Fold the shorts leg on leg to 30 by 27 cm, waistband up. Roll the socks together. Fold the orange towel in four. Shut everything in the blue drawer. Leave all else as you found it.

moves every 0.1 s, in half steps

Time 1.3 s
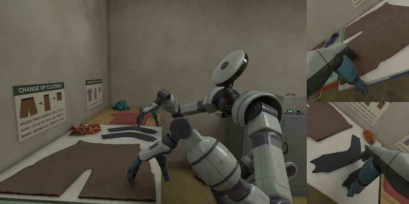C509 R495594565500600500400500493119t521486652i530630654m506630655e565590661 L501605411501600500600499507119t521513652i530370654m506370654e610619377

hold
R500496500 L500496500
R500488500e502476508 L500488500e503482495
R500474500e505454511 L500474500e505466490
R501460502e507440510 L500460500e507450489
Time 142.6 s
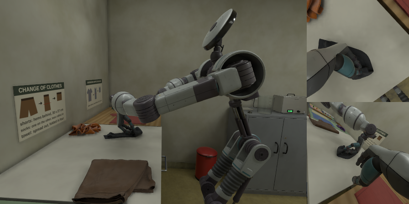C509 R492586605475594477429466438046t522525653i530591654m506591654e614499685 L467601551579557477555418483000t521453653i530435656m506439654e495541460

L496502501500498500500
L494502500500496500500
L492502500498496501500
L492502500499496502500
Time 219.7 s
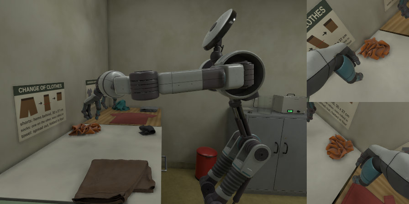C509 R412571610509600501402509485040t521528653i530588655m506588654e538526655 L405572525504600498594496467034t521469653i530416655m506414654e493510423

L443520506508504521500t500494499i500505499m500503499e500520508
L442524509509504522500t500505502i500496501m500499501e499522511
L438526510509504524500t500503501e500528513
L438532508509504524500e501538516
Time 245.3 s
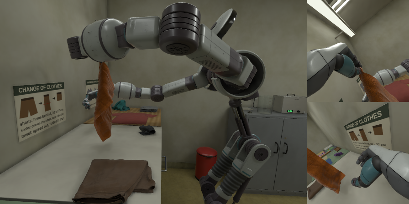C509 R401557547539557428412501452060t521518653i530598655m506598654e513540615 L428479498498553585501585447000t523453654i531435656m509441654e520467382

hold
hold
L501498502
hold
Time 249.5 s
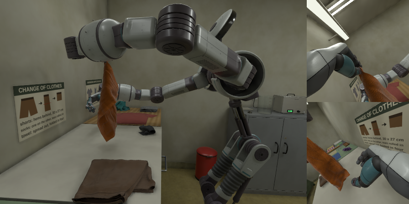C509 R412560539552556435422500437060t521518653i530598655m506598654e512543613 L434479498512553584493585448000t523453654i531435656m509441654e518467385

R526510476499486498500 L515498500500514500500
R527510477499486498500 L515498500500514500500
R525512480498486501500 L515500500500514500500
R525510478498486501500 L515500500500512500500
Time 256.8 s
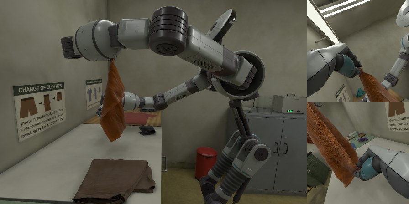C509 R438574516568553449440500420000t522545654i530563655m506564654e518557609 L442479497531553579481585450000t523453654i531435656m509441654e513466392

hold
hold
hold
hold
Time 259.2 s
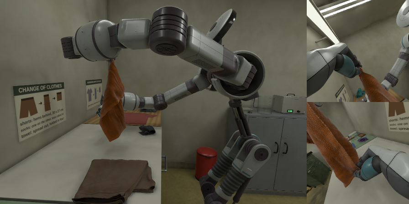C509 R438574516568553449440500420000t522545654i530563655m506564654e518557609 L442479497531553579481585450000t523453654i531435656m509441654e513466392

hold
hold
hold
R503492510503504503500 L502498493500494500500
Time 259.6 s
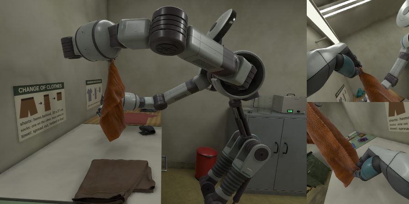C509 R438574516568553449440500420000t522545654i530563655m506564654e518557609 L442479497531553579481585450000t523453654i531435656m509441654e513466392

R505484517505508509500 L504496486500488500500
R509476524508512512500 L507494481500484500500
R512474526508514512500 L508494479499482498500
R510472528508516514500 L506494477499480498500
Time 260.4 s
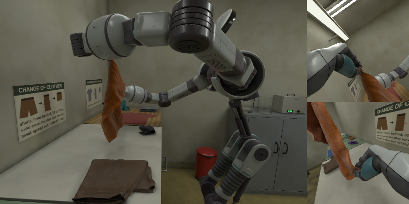C509 R441564527544571445425495434000t522546654i530563655m506563654e529555629 L443477489510554584497584446000t523453654i531435656m509441654e527466375

R515462535511520517500 L509498474499474498500
R515462535512522519500 L509500474499472498500e557500454
R515462535513522521500 L507504473498470499500
R515460535513522521500 L508506472498468499500
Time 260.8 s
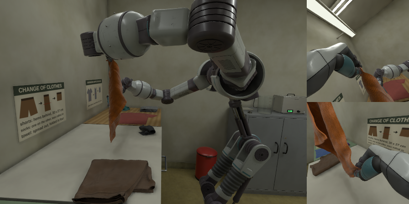C509 R443558533528579446418491444000t522546653i530563655m506563654e536550642 L444478484496554584508584446000t523453654i531435656m509441654e538467366

R517458535513522521500 L509506474499468498500
R517460535515524523500 L509514474499468496500
R518460532515526523500 L509514474499468496500
R516460533515526523500 L510518476499466498500
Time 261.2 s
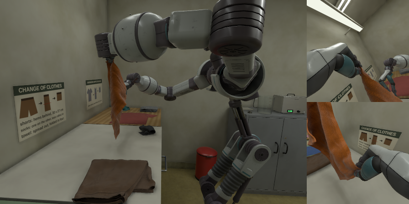C509 R445549540506587451412482457000t522546653i530563655m506563654e544544652 L445480479479555581521583449000t523453654i531435656m509442653e550470358

R518464532515526523500 L508522479498466499500
R517464530516526525500 L506526479498466499500
R517466528516526525500 L507528481499466498500
R515468529516524525500 L508534483499466496500
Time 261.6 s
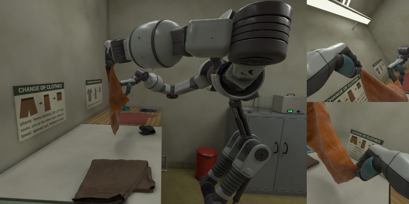C509 R448541548480591463409469472000t521546653i530563655m506563654e550540659 L446486474460557572536582455000t523453654i531435656m509442653e560476351

R514470525515524523500 L508534485499468496500
R512476519512520519500 L507530488499472498500
R510484514511516516500 L505528490499478498500
R508488512508514512500 L504524493499482498500
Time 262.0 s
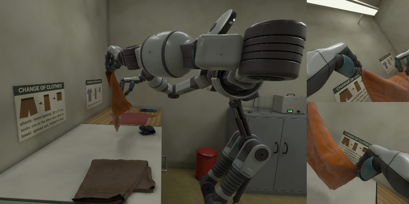C509 R449536552465590473411460481000t521547653i530563655m506564654e553540661 L447492472450558564544581461000t523453654i531436656m509442653e566486348

R507488510508514512500 L503522495498482499500
R508488512510516514500e502500499 L505528494498480499500
R510484512511516516500 L505530494499478498500
R510482514511518517500 L504534493499476498500
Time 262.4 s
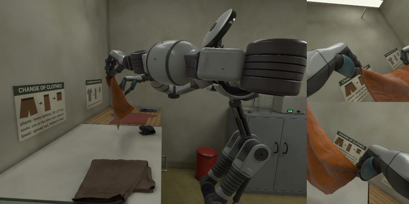C509 R451533555453587484414451488000t521547653i530563655m506564654e554540661 L447498470441560555551580468000t523453654i531436656m509442653e567494346

R512486513511520517500 L504542493499472498500
R510484514514522519500 L505544494499472498500
R510484512515522521500 L505546496499472498500
R509484510513522521500 L506546498499472498500
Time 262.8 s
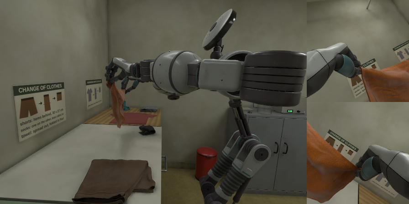C509 R452529559440580499420440496000t521547653i530563655m506564654e553543659 L448507468433561542557579478000t523453654i531436655m509442653e568499346

R511486507512522519500 L506546500499472498500
R511486507511520517500 L504544501498474499500
R508488506511518516500 L505540503498476499500
R506490505510516514500 L502540501499478498500
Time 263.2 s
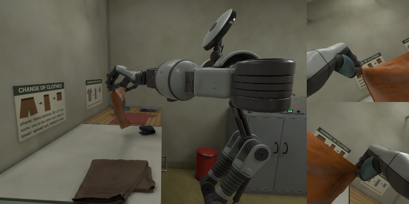C509 R454526561432572513428431501000t521547653i530564655m506564654e550547655 L449515467427562530561578488000t522453654i531436655m509443653e564503348

R505492503510516514500 L503538503499480498500
R505490503510516514500e482508482 L503536503498482499500
R505492503508514512500e485506484 L503532503498482499500
R504492501507510508500e488504489 L503524503499486498500
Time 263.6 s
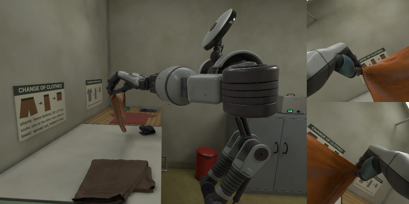C509 R455524562427564524435424504000t521547653i530564655m506564654e547549651 L449522468425563520563577495000t522453654i531436655m509443653e558506350

Re493506492 L501514502
R501498502502502501500
hold
R500500500
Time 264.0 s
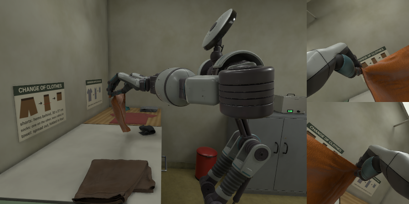C509 R455523562427563526435424504000t521547653i530564655m506564654e546549650 L449523468425563519564577496000t522453654i531436655m509443653e557507351

hold
hold
hold
hold
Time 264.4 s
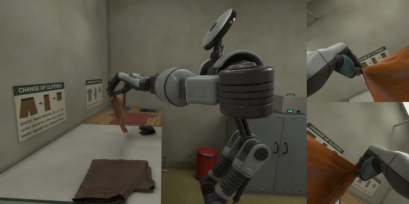C509 R455523562427563526435424504000t521547653i530564655m506564654e546549650 L449523468425563519564577496000t522453654i531436655m509443653e556507351

hold
hold
hold
hold
hold
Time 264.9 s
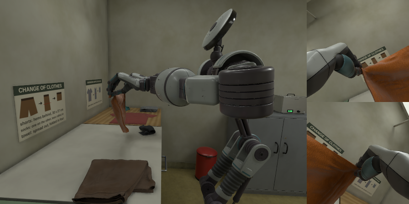C509 R455523562427563526435424504000t521547653i530564655m506564654e546549650 L449523468425563519564577496000t522453654i531436655m509443653e556507351

hold
hold
hold
hold
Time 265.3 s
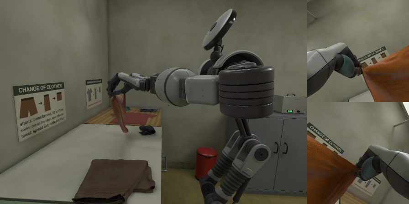C509 R455523562427563526435424504000t521547653i530564655m506564654e546549650 L449523468425563519564577496000t522453654i531436655m509443653e556507351

hold
hold
hold
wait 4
R480498504499500498500 L480500502498510499500
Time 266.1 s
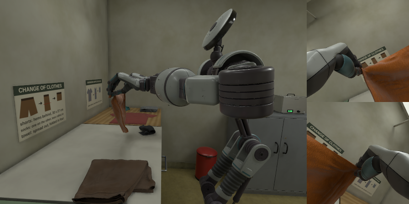C509 R455523562427563526435424504000t521547653i530564655m506564654e546549650 L449523468425563519564577495000t522453654i531436655m509443653e557507351

R460496506499500496500 L457500502495522497500
R445494506498500494500e479486492 L444502502493528496500
R445496504498500494500e477484492 L444504500493530496500
R445494506500500494500 L444502502494532495500
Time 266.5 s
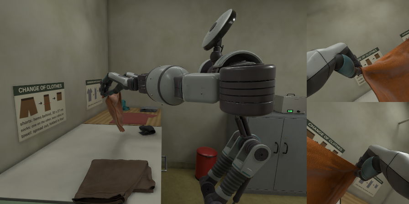C509 R444523563430567525432427504000t521547653i530564655m506564654e542547649 L439524469431567529563575479000t522453654i531436655m509442653e557506351

R448496507500500494500 L444500502495532497500
R448494507498500494500 L446500501495532497500e481478508
R447498505498500494500 L444504502493530496500e472470512
R447496505498500494500 L442504503493530496500e463458517
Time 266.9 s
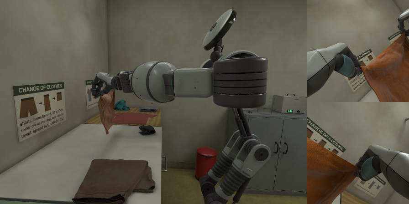C509 R435522564433569525429430505000t521547653i530564655m506564654e538546646 L430525470439569539560572465000t522453654i531436655m509442653e553502353

R447498505500498494500 L443504504495530497500e455444524
R448502507500500494500 L447506503495530497500e456428526
R449496505498500494500 L449500503495528497500e451414533
R451496504498500494500 L446504501494528495500e446408543
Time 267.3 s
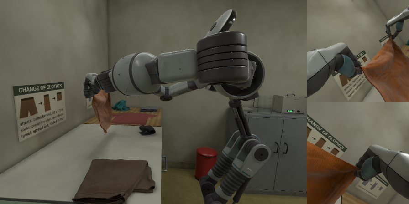C509 R423522565437573525425434505000t521547653i530564655m506564654e533544643 L418526471451572549552569450000t522453654i531436655m509442653e544489358

R449500505498498494500 L444506500493528496500e437416554
R443500504498500494500 L439510499490528495500
R439502504500500492500 L436510502490528495500
R434504503499500490500e470482476 L432510504490526495500
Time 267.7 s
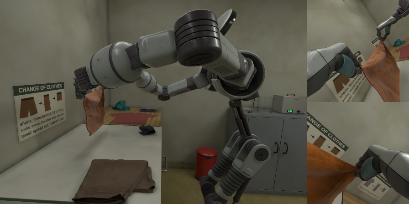C509 R412523566441577525422438505000t521547653i530563655m506564654e528542638 L406528471463576554542565437000t522453654i531436655m509442653e531475370

R430508504499498490500e472480475 L428512505490526495500
R430512504500500492500e471486473 L426514505490524495500e419498587
R430518504500500492500e472490471 L426518505488524495500e418520589
R437522504497500490500 L432524504488524495500e421528592
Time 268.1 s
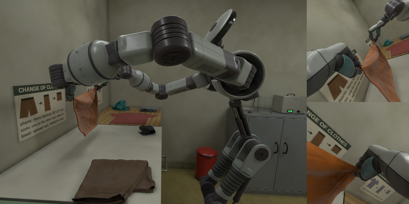C509 R400526567446580525418443506000t521547653i530563655m506564654e522538633 L394531472474580554533560427000t522453654i531436655m509441654e514474387

R443522504498498492500 L440522503491526497500e425530599
R459526502500500492500 L456524505491526497500e432542595
R473532502500500492500 L470528505491524497500e442552586
R496542499500500492500 L492542500491520497500
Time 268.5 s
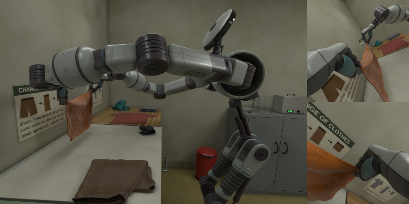C509 R391531567451584524414449506000t521547653i530563655m506564654e518537628 L384536473486584552521554418000t522453654i531436655m509441654e501482406

R515558500500500494500 L514560498493518498500
R537576497499500496500 L537574497496516499500
R549582498499500496500e537542525 L549582496496514499500
R560584497500500494500e540538528 L557580494494512500500
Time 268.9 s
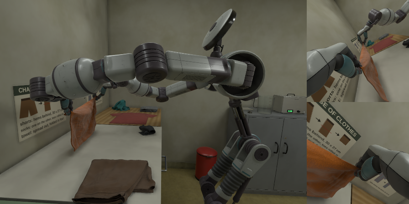C509 R398547567455586523412452506000t521547653i530563655m506564654e523544630 L392552472493587550511550414000t522453654i531436655m509441654e499489407

R564578498500500492500e537532527 L563576496494512500500
R572576495499500490500 L570570496494510500500
R580572495498500488500 L576568496493510498500
R586570493500500487500 L580566495493512498500
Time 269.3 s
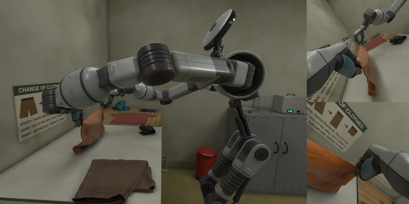C509 R413562566460589523409458506000t521547653i530563655m506564654e532551636 L406567471497589546505546411000t522453654i531436655m509441654e504491398

R586566495501500489500e543526527 L582562494494512500500
R582564496501500489500e541522525 L580562495494510500500e530516454
R578560496498500488500e538520522 L576554496495510497500
R574558495498500488500e537520518 L570552496495508497500
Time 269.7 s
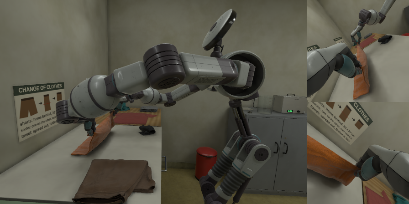C509 R428573565465591523407463506000t521547653i530563655m506564654e541556641 L420577471500590543499543410000t522453654i531436655m509441654e510493389

R567556495499500490500e534520515 L563548496496506499500
R564554498500502492500e533518513 L561548496496504499500
R561552496500502492500e533518513 L561546496496502499500
R560550497500500492500e531516512 L558542497496502499500
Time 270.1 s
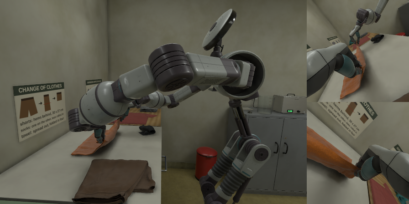C509 R442584564471593522405468507000t521547653i530563655m506564654e548560644 L433587470501592540497540408000t522453654i531436655m509441654e515494383

R560548497500500492500e531516512 L557542496496502499500
R557548496500500494500e528516510 L555542496496502499500e525524472
R553544497500500494500 L551536497496502501500e528528469
R551542497500500492500 L549534496496502501500
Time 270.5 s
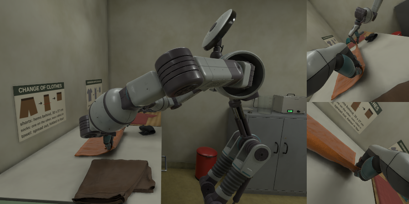C509 R455595563475594522404473506000t521547653i530563655m506564654e554563647 L446596469501593537496537407000t522453654i531436655m509441654e520498376

R549538498500500492500 L547532496496502501500
R547538496500500492500 L547530496496502499500
R545536497500500492500 L544528500
R530524497 L527516500498502499500
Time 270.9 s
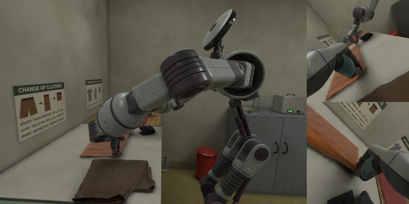C509 R464602563480596521403478506000t521547653i530563655m506564654e560566648 L455602469501594534495534406000t522453654i531436655m509441654e524499373

L512508498
R500500500501500498500
hold
hold
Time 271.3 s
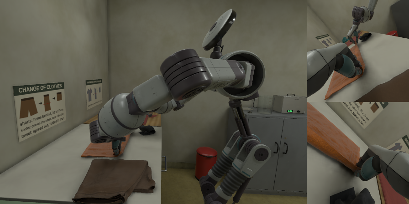C509 R465603563481596522402479506000t521547653i530563655m506564654e560566648 L455603468502594534495534406000t522453654i531436655m509441654e524499372

hold
hold
R486482502499500498500 L492484500
R470466503499500496500 L484470503
R459454504500500494500e462476492 L478462504500502500500
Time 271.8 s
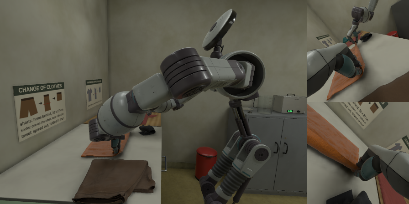C509 R462599563482596522402480506000t521547653i530563655m506564654e558565648 L454600469502594534495534406000t522453654i531436655m509441654e524498373

R459460504500500492500e459476489 L478468502
R455458503500500492500e459478487 L473466502
R453458504500502492500e460482485 L471464502
R449454505500502492500e454480480 L468462503
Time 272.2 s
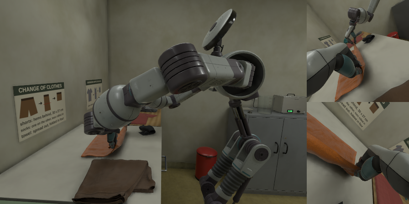C509 R454591564488597522401486507000t521547653i530563655m506564654e550561645 L449593469502594534494534406000t522453654i531436655m509441654e522494375

R447452503499504490500e449478476 L465460502
R444454502498504488500e445476470 L461460501500498500500
R440452501498504488500 L456460500
R440462501498504486500 L456470500500498500500
